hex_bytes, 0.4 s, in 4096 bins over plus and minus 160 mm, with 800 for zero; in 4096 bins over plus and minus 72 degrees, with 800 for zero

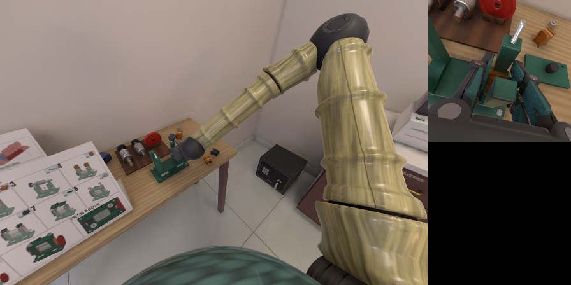R -190 495 512, -50 65 58, 76 1 65, 30. Camera 1359, 0 65 76, 100 0 0

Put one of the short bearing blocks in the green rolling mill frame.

7CF80082E800800800D51
